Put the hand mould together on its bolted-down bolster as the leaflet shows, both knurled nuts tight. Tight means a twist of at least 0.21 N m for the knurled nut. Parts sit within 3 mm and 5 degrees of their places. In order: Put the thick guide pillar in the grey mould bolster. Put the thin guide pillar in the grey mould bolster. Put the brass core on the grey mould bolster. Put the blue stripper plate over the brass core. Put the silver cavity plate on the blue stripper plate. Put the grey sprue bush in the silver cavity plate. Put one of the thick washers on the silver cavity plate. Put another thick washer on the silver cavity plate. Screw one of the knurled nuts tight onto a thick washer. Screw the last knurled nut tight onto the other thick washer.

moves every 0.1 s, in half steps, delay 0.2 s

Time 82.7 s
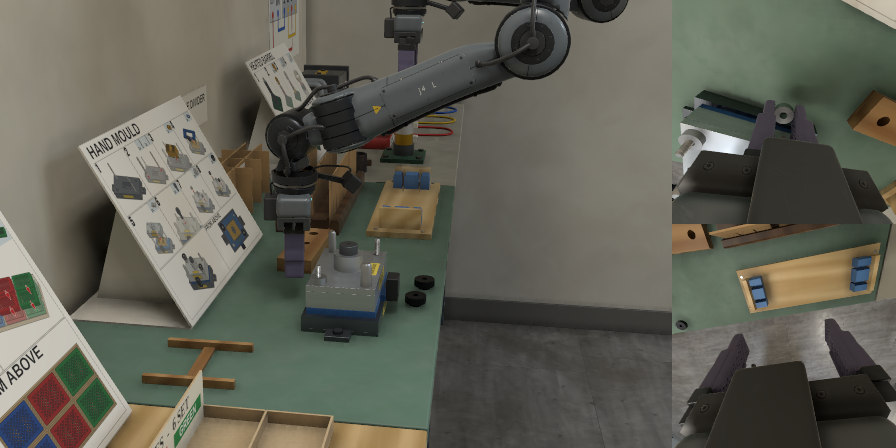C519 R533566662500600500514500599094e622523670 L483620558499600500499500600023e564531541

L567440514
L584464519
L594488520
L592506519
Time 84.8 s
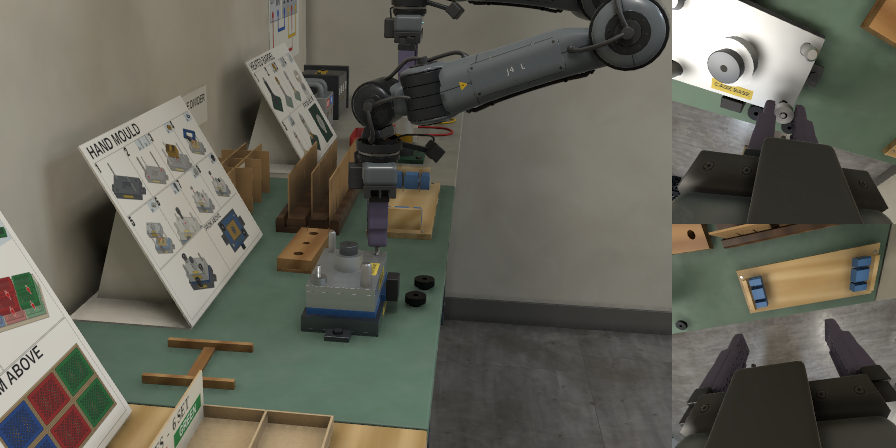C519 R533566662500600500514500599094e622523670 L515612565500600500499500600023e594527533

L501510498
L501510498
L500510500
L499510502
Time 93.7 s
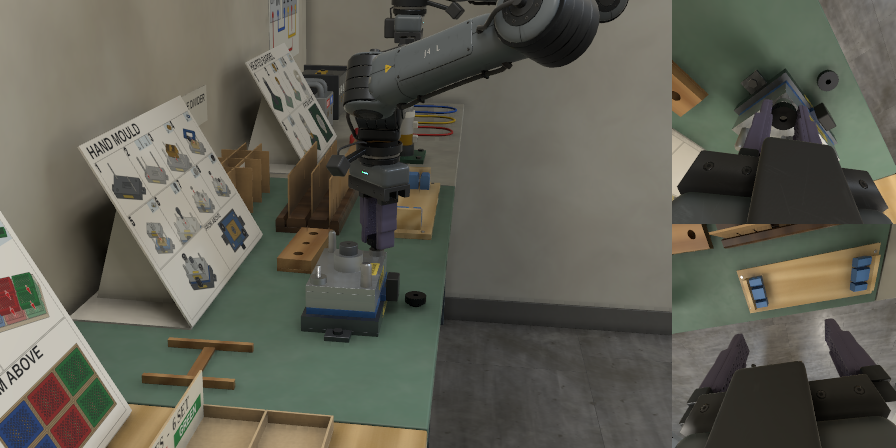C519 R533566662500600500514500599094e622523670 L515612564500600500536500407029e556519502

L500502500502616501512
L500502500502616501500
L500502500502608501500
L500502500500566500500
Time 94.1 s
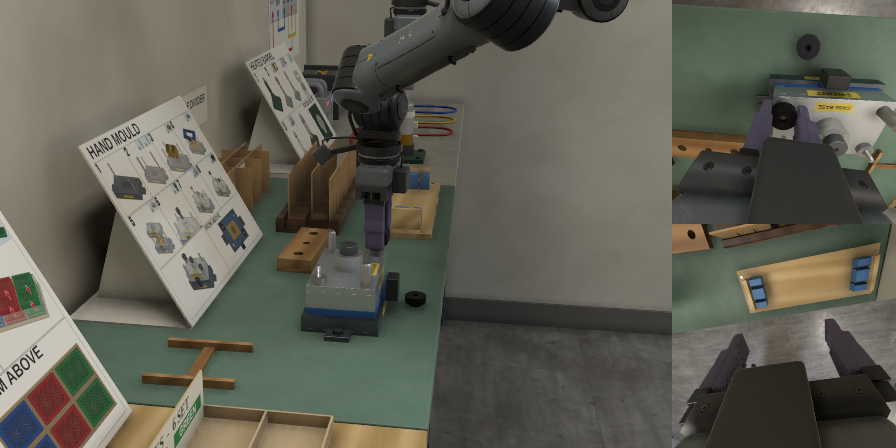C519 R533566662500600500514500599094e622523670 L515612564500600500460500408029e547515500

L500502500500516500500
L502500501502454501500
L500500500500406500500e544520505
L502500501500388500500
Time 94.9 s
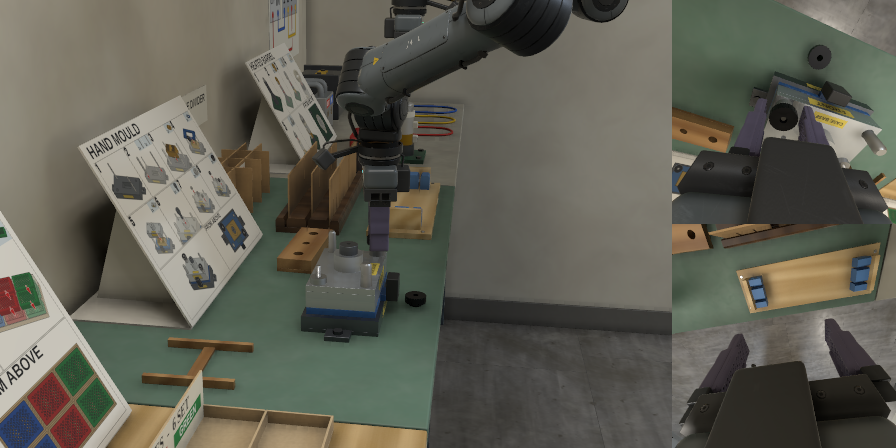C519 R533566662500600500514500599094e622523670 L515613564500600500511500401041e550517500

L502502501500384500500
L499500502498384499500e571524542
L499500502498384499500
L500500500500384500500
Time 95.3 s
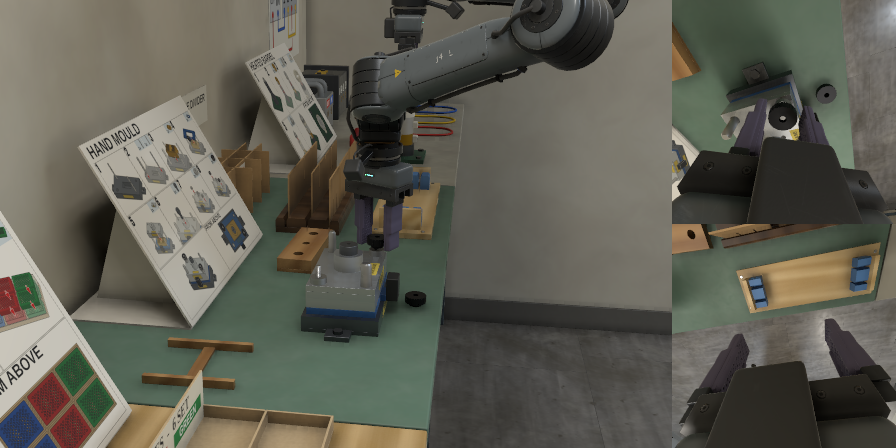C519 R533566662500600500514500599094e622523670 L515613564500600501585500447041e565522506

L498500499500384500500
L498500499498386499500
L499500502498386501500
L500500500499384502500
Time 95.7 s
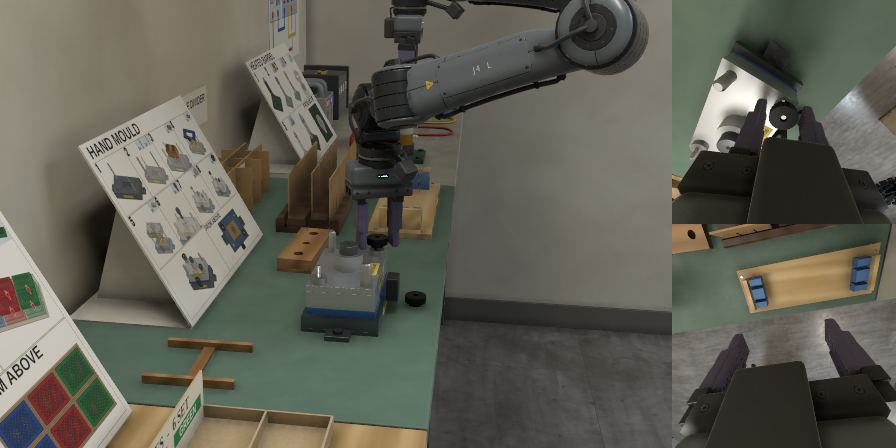C519 R533566662500600500514500599094e622523670 L515613564501600501594499533041e580526517

L500498500499384502500
L498498501500386500500
L498500501500386500500
L500500500498386499500
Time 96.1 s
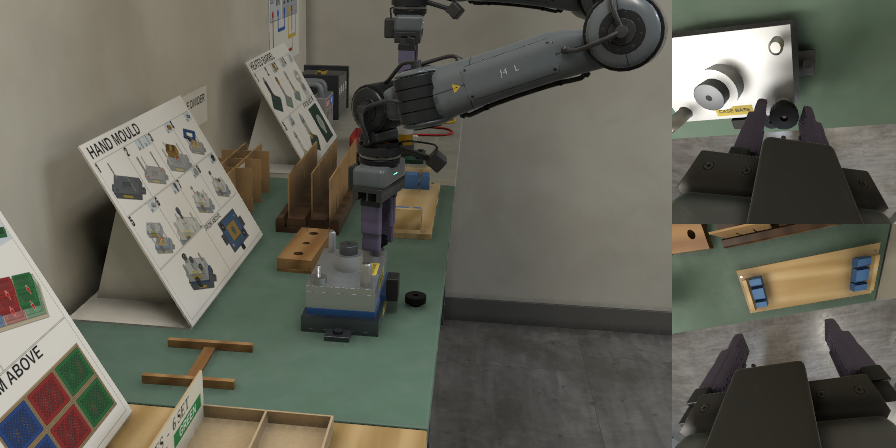C519 R533566662500600500514500599094e622523670 L515613564500600500532500595041e591527527

L500500500498386499500
L498500501498386501500
L498500499498386501500
L500500500499386502500
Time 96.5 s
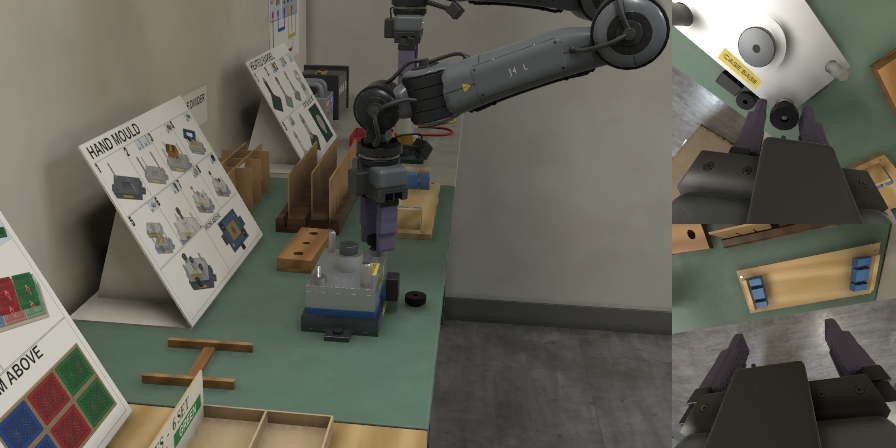C519 R533566662500600500514500599094e622523670 L515613564500600500447500585041e596527538

L500500500500384500460
L500500500500384500500
L498500499498394499500e491498545
L500500500498436499500
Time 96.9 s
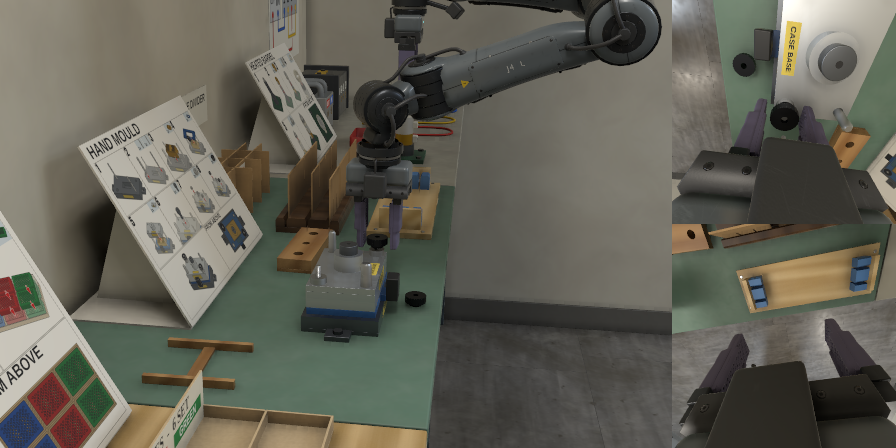C519 R533566662500600500514500599094e622523670 L515613564500600501400500500041e596526555

L499500498498478499500
hold
hold
hold
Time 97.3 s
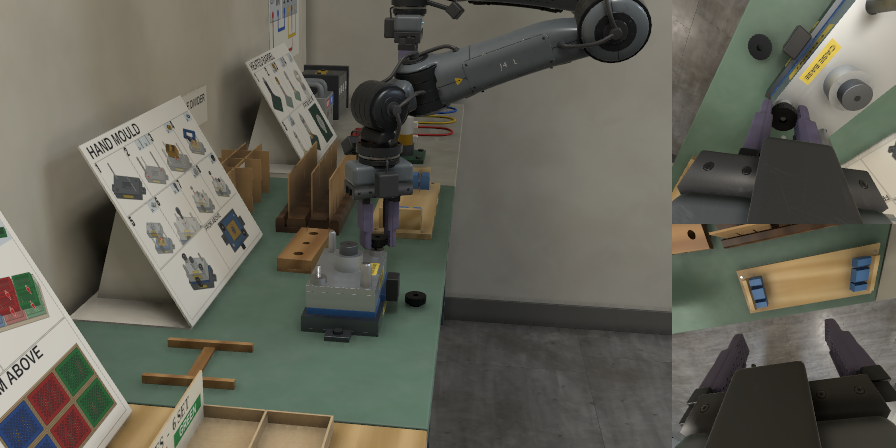C519 R533566662500600500514500599094e622523670 L515613564500600500404500471029e595526557

hold
L499500502500552500500
L499500502500600500500e509504434
L499500502500616500500
L499500502500618500500
L499500502500618500500
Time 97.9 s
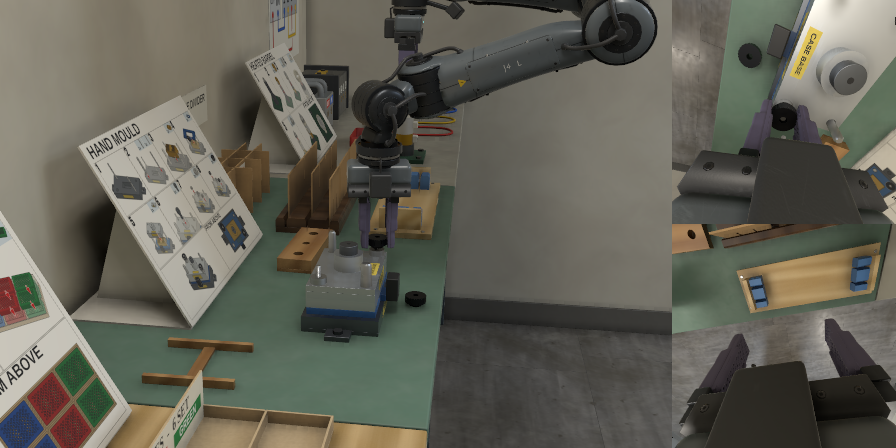C519 R533566662500600500514500599094e622523670 L515613564500600500400500508029e596527550

L501500502500616500500
L501500502500616500500
L502500501500616500500
L502500501500616500500
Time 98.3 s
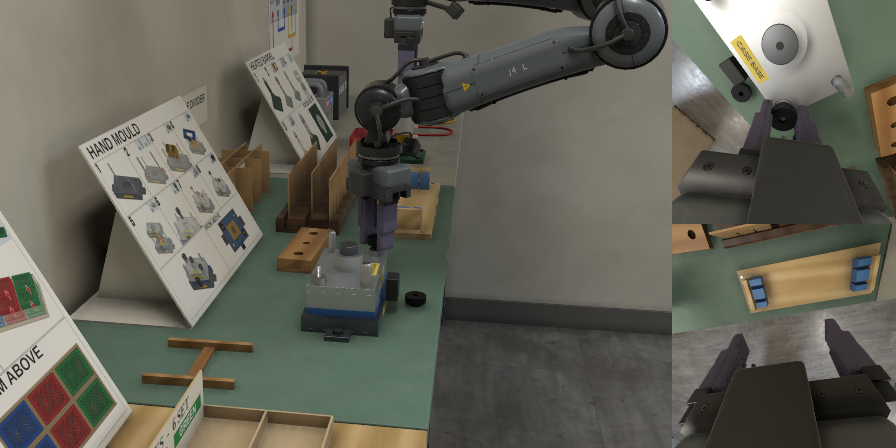C519 R533566662500600500514500599094e622523670 L514613564500600500454500589029e595527535

L502500501500616500500
L502500501500616500500e465500450
L502500501500616500500
L502500499500616500500
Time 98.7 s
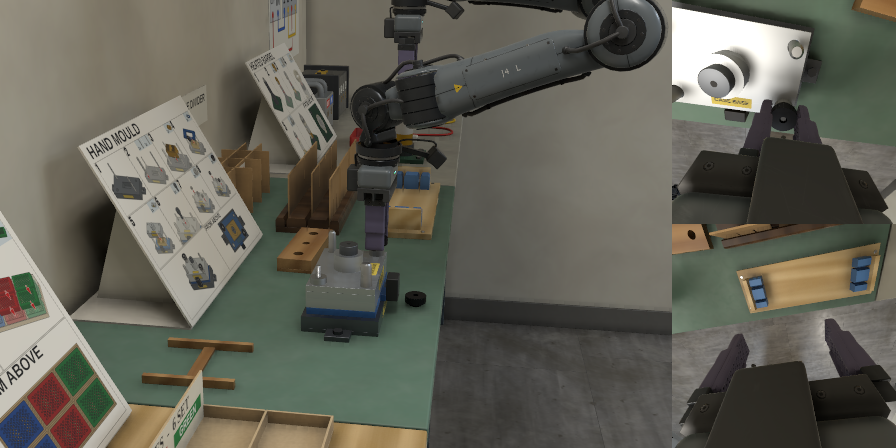C519 R533566662500600500514500599094e622523670 L514613564500600500530500595029e591527528

L502500499500616500500
L502500499500616500500
L502500499500616500500
L501500498500616500500
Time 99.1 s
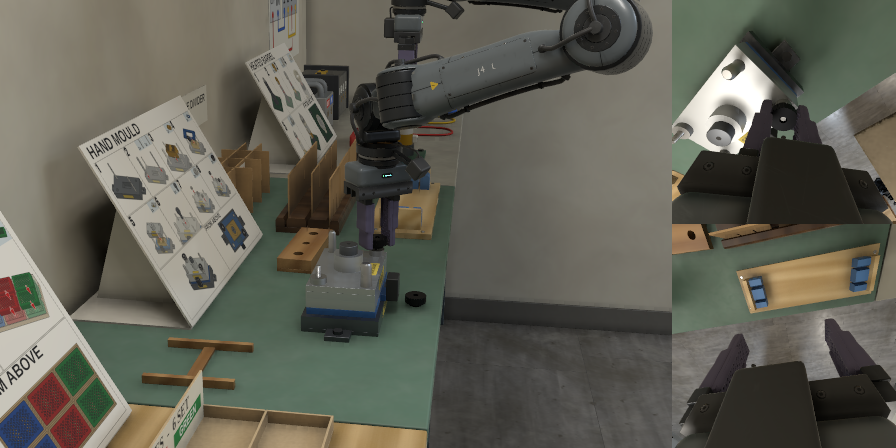C519 R533566662500600500514500599094e622523670 L515613565500600500593500536029e580526517

L501500498500614500500
L501500498500614500500
L501500498500616500500
L501500498500616500500
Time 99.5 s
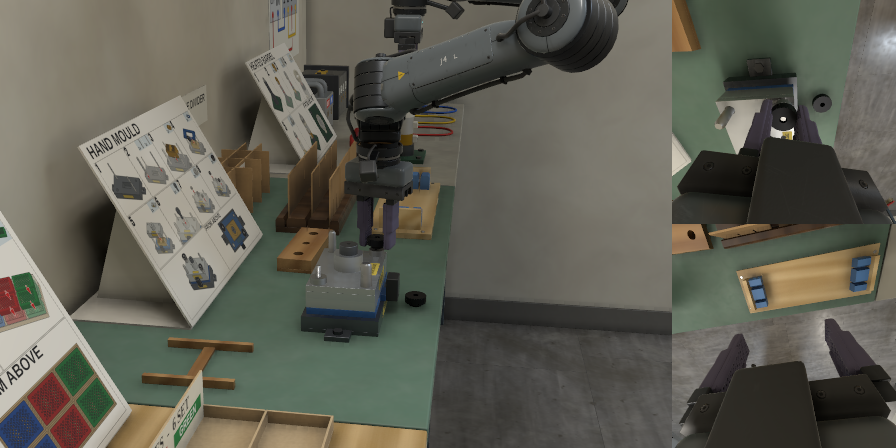C519 R533566662500600500514500599094e622523670 L515613565500600500586500450029e565522506

L500500500500616500500e443476481
L500500500500616500500
L500500500502616501512
L500500500502614501500
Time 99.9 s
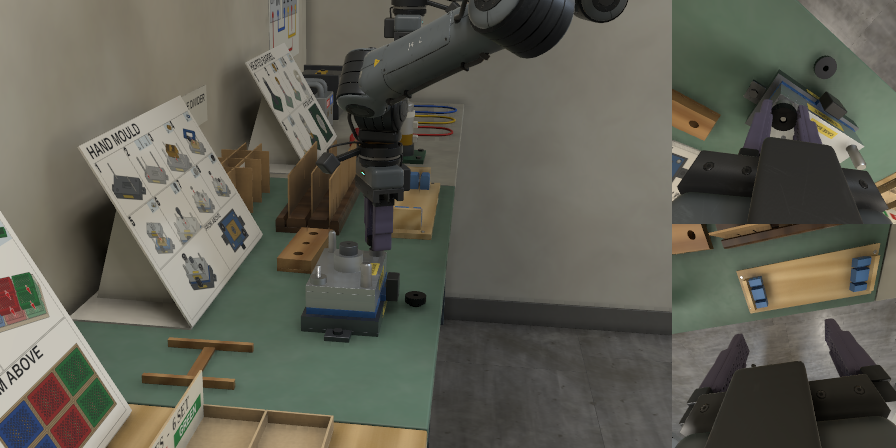C519 R533566662500600500514500599094e622523670 L515613564500600500503500400029e547515500

L500500500500606500500
L500500500500566500500
L500500500500514500500
L499500502500454500500
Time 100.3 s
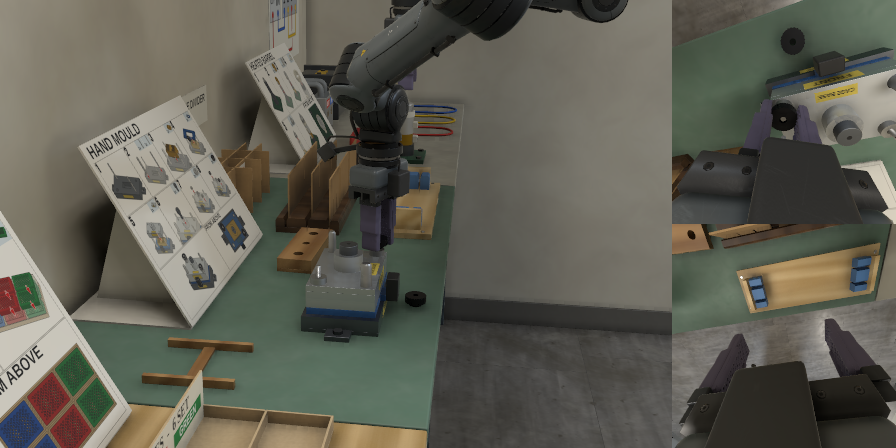C519 R533566662500600500514500599094e622523670 L515613564500600500434500425034e539511498

L499500502500406500500e544522505
L499500502500386500500
L502500501500382500500
L498500501500384500500
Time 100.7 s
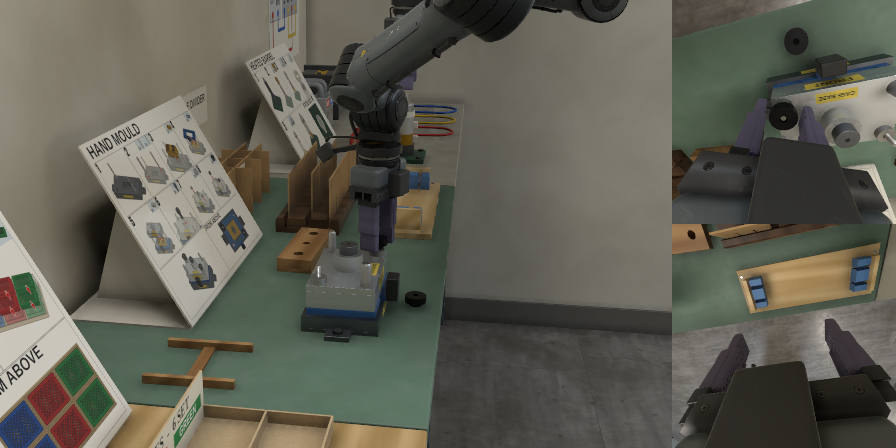C519 R533566662500600500514500599094e622523670 L515613564500600500457500410041e542513499

L498500499500384500500
L500500500500384500500e566526522
L501500502500384500500
L502500501498384499500
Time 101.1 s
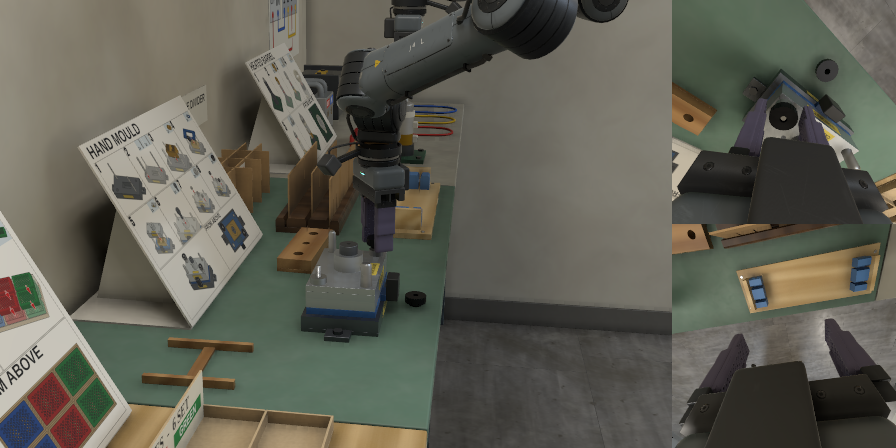C519 R533566662500600500514500599094e622523670 L515613564501600500544500410041e554518501

L498500499498386501500
L498500499498384501500e574518547
L500500500500384500500
L501500502500386500500
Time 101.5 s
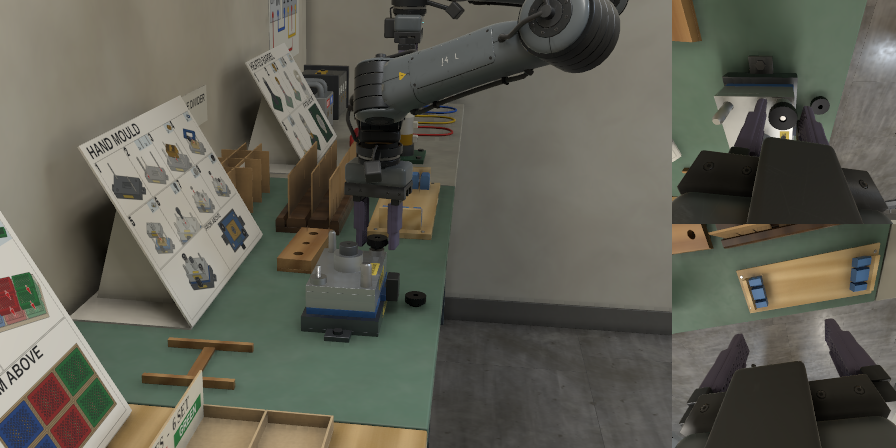C519 R533566662500600500514500599094e622523670 L515613564500600500599500489041e574525512

L498500501499384502500
L498500501499384502500
L500500500500386500500
L498498501500386500500
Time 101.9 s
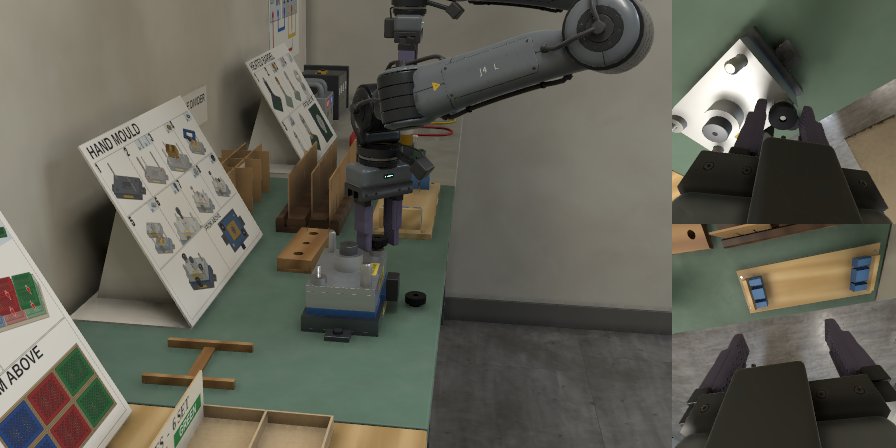C519 R533566662500600500514500599094e622523670 L515613564500600500571500571041e587527523

L498498501498384499500
L498500499498384501500
L500500500499386502500
L500500500500386500500
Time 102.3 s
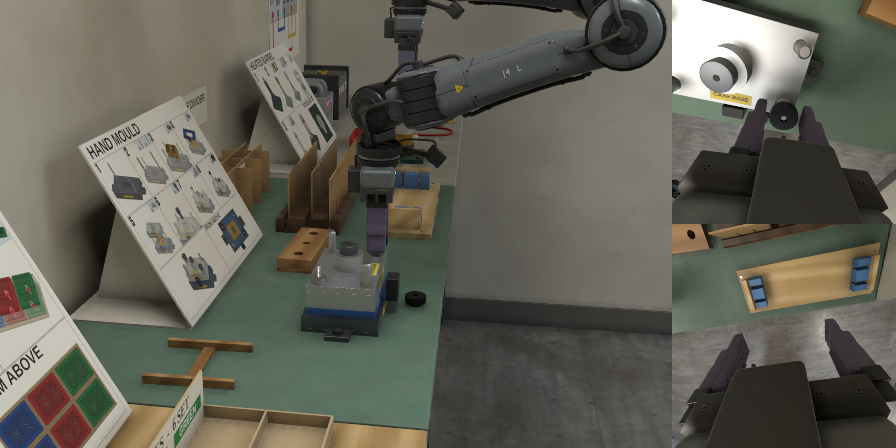C519 R533566662500600500514500599094e622523670 L515613564500600500488500599041e594527533

L499500502500386500500
L498500499498386501500
L500500500498384499460e499500546
L498500501500384500500
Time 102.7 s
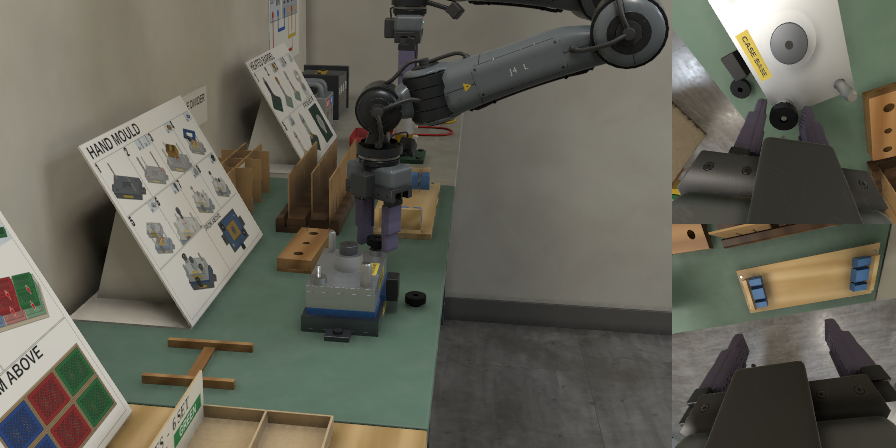C519 R533566662500600500514500599094e622523670 L515613564500600501416500554041e597527545

L498500499498394499500
L500500500498436499500
L500500500498478501500
hold
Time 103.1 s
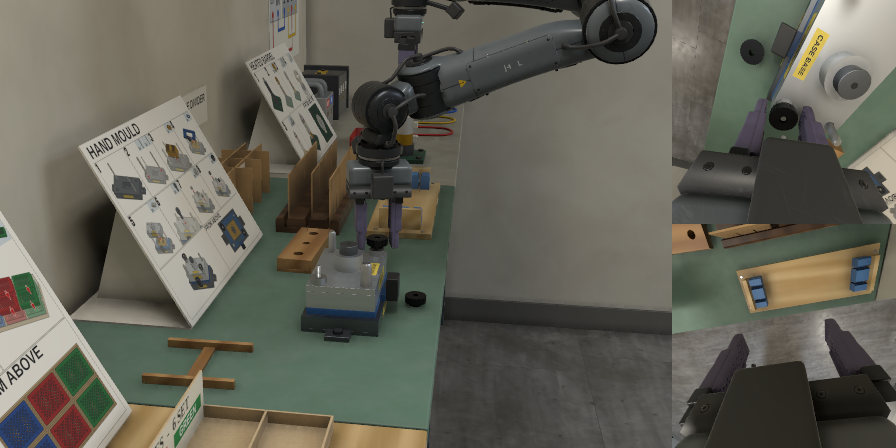C519 R533566662500600500514500599094e622523670 L515613564500600500402501481035e596526555

L500500500500502500500
hold
hold
L500500500500550500500
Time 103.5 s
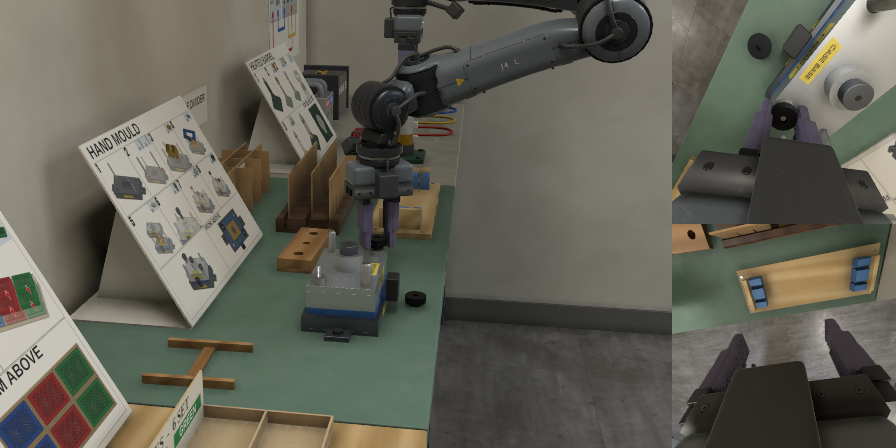C519 R533566662500600500514500599094e622523670 L515613564500600500404500471029e596526556

L500500500500600500500
L500500500500616500500
L500500500500618500500
L500500500500618500500
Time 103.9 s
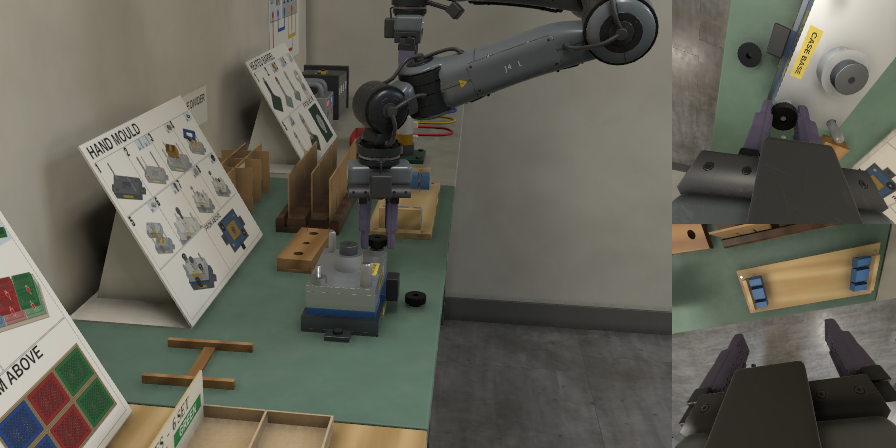C519 R533566662500600500514500599094e622523670 L515613564500600500400500508029e596527550

L500500500500616500500
L500500500500618500500
L500500500500618500500
L500500500500618500500e474500446
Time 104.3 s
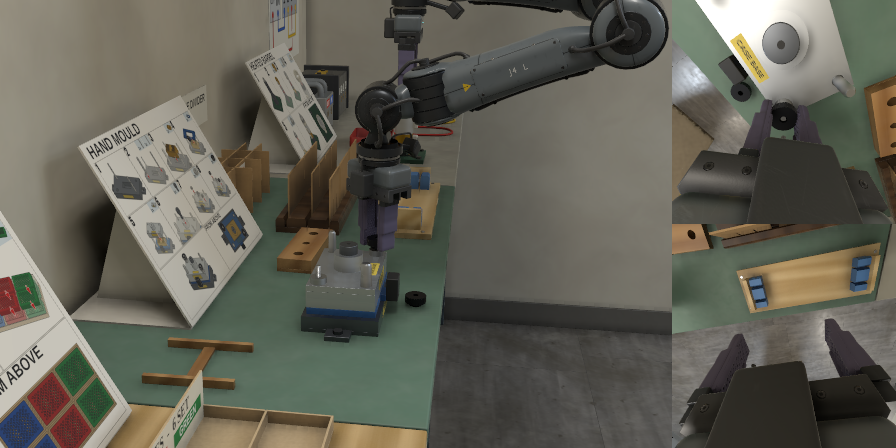C519 R533566662500600500514500599094e622523670 L515613564500600500453500588029e595527535

L500500500500618500500
L500500500500618500500
L500500500500618500500
L500500500500618500500
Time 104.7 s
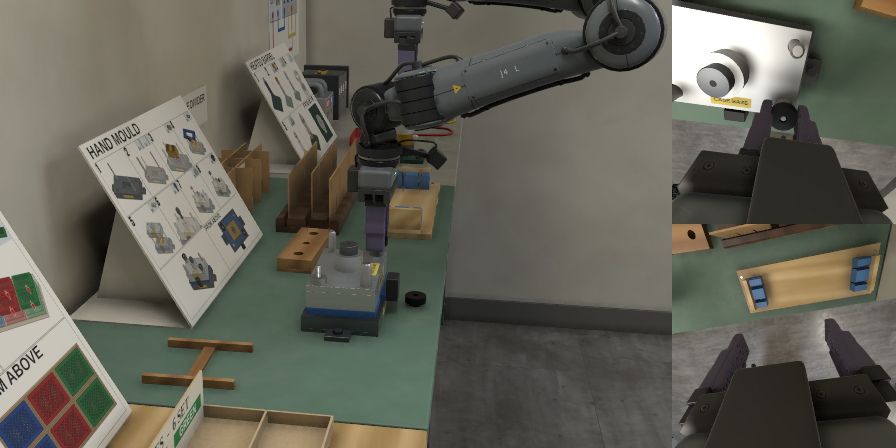C519 R533566662500600500514500599094e622523670 L515613564500600500540500592029e588527525

L500500500500618500500
L500500500500618500500
L500500500502616501500
L500500500502616501500
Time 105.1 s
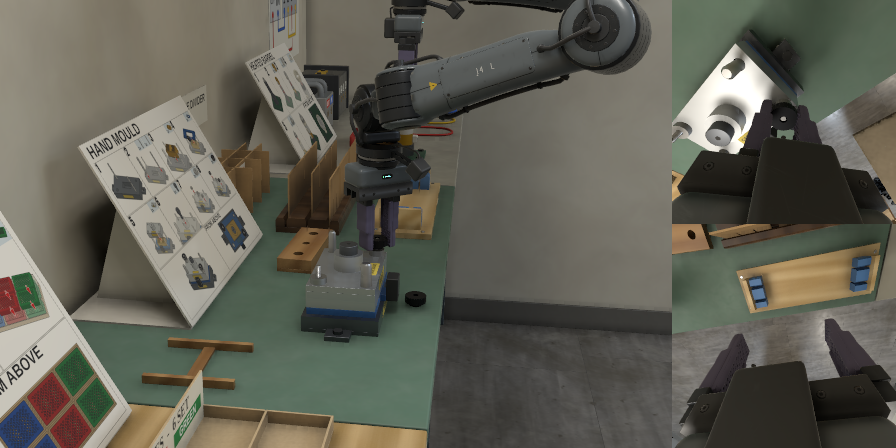C519 R533566662500600500514500599094e622523670 L515613564500600500597500526029e576525514

L500500500500618500500
L500500500499618502500
L500500500502618501500
L502500501502618501500
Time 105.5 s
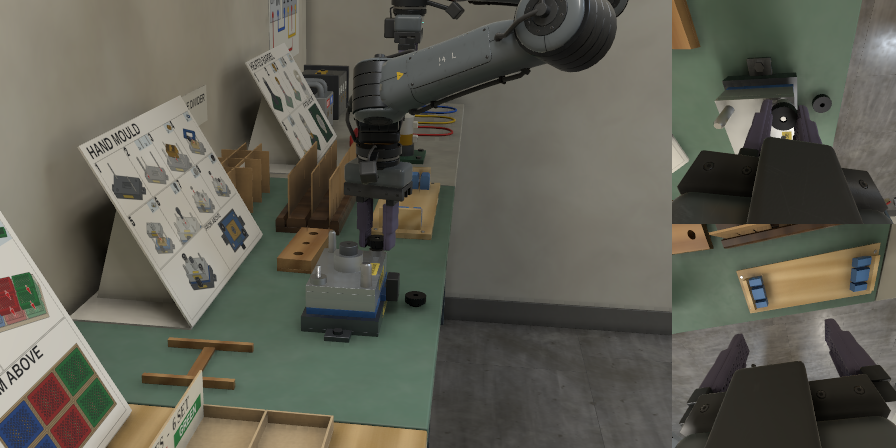C519 R533566662500600500514500599094e622523670 L515613564500600500581500441029e560521504

L500500500500616500500
L500500500502616501500e450478485
L500500500502616501512
L502500501502616501500
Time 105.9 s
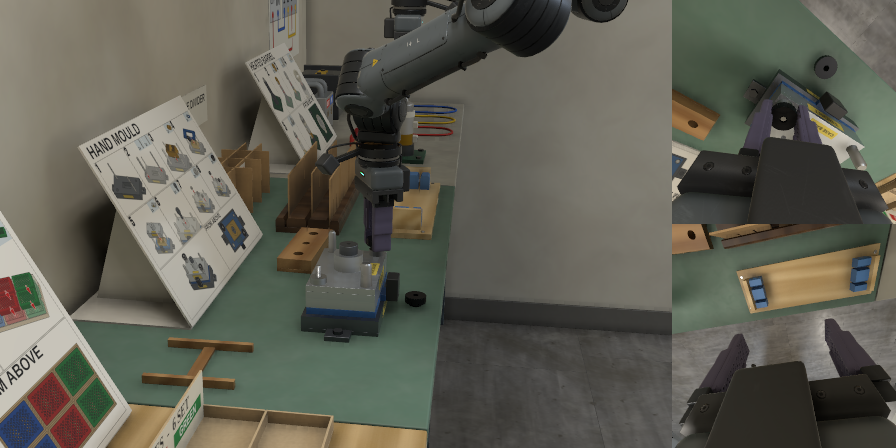C519 R533566662500600500514500599094e622523670 L515613564500600500515500401029e549516500

L502500501502608501500
L502500501500568500500
L498500499500514500500
L500500500502452501500
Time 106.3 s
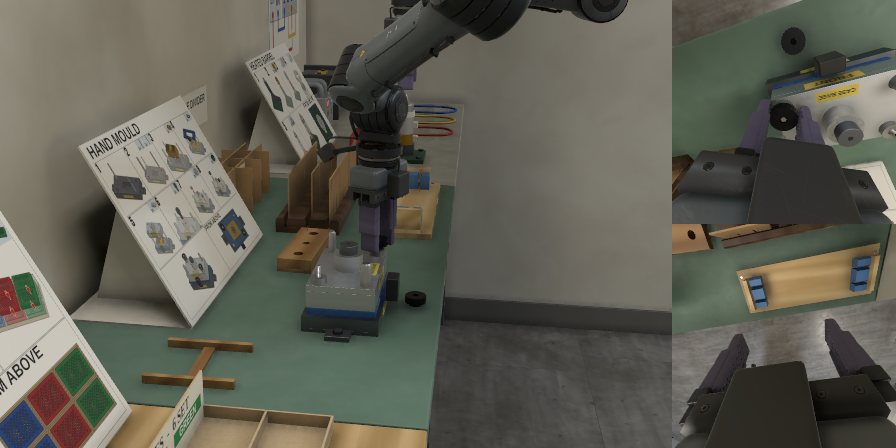C519 R533566662500600500514500599094e622524670 L515613564500600500430500429041e537511499

L500500500500406500500
L500500500500386500500
L499500502500382500500e555526510
L500500500500384500500
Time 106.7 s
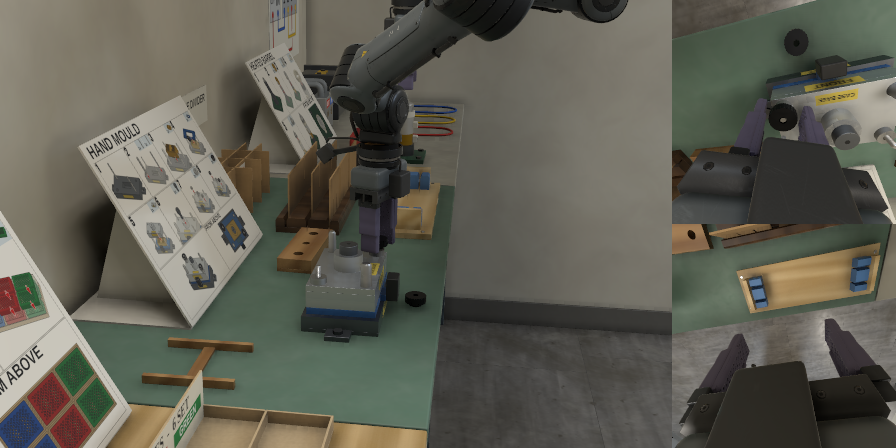C519 R533566662500600500514500599094e622524670 L515613564500600500457500410041e541513499

L500500500500384500500
L499500502500384500500
L499500502498386499500e568526531
L500500500498386499500
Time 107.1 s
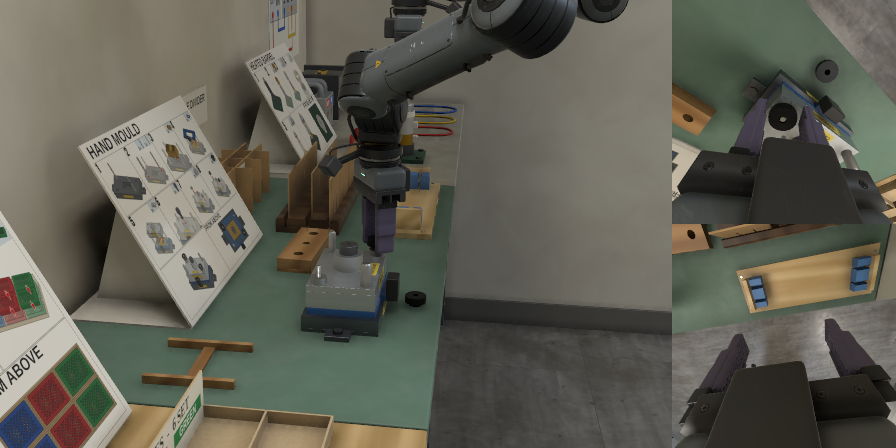C519 R533566662500600500514500599094e622524670 L515613564500600501544500410041e553518501

L500502500500384500500
L498500499500384500500
L500500500500384500500
L500500500498384499500
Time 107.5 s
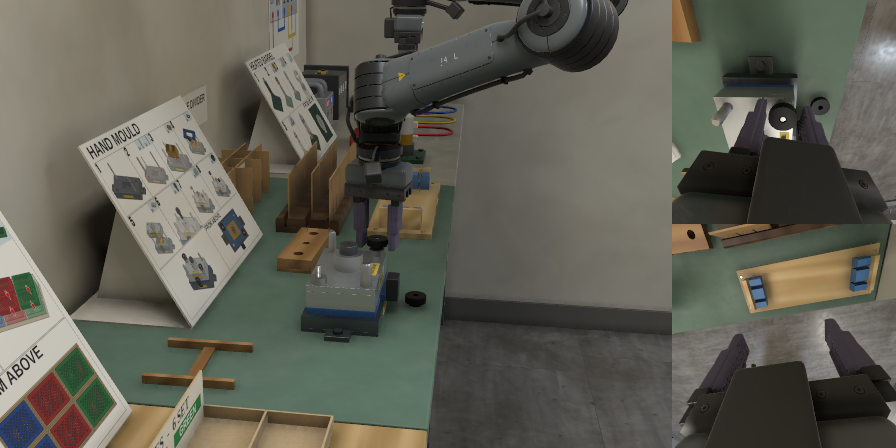C519 R533566662500600500514500599094e622523670 L515613564500600501599500489041e573524511

L500500500498386499500
L499500502499386502500
L500500500498384501500
L498498499498384499500
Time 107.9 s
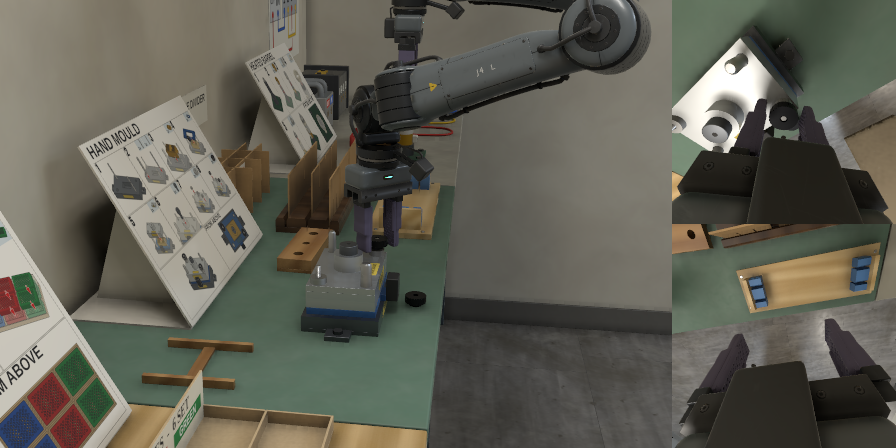C519 R533566662500600500514500599094e622523670 L515613564501600501578499562041e583526520

L498498501499386502500
L498500501499386502500
L498500499499386502500
L499500502500386500500
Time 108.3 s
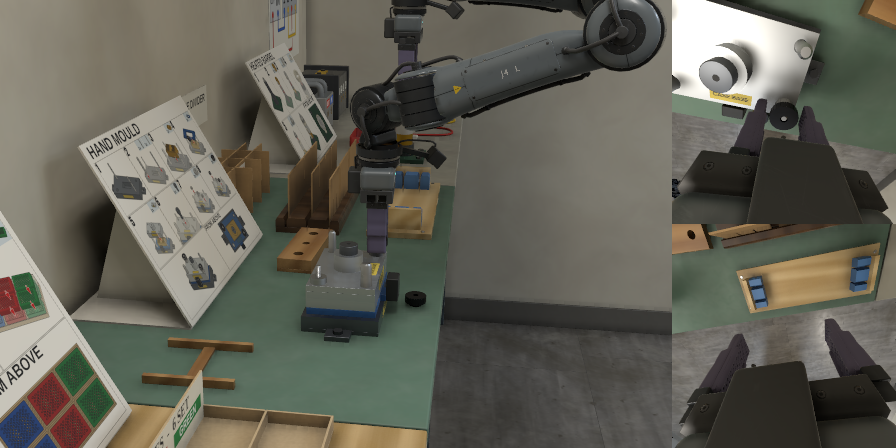C519 R533566662500600500514500599094e622523670 L515613564500600500489500599041e594527533

L499500502498386499500
L498500499498384499500
L498500499499386502460
L500500500499386502500
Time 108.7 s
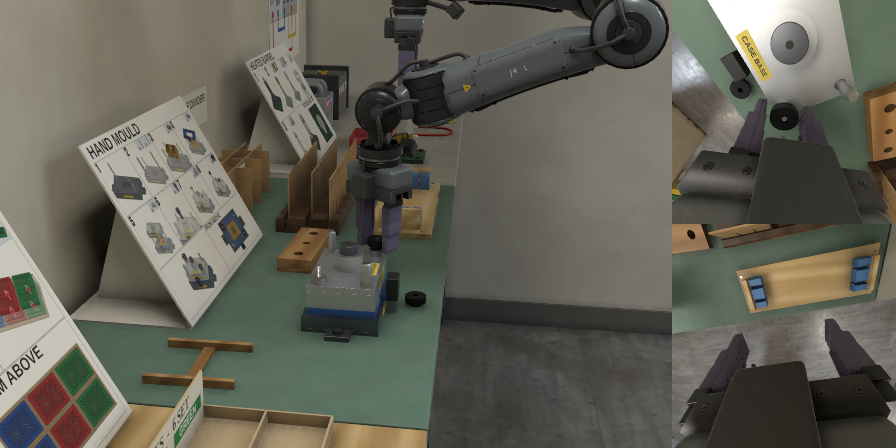C519 R533566662500600500514500599094e622523670 L515613564500600500422500562041e596527541

L500500500498392499500
L498498501498434499500e491500529
hold
hold
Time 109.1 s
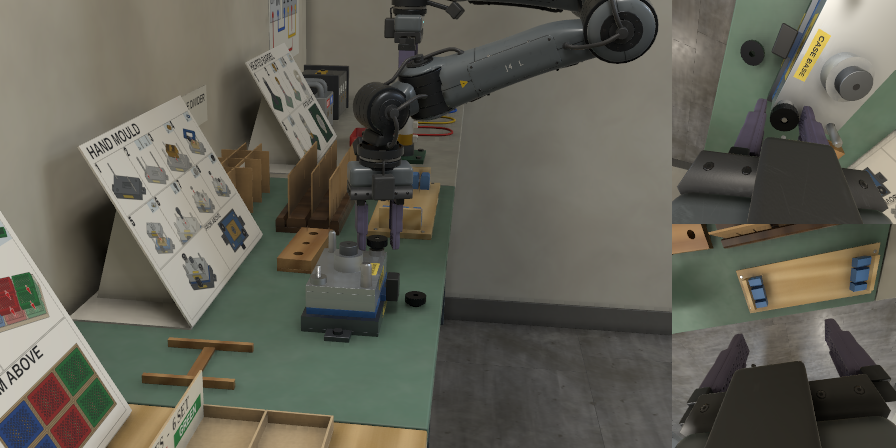C519 R533566662500600500514500599094e622523670 L515613565500600500403500474040e596526556

hold
hold
L501500498500500500500
hold
hold
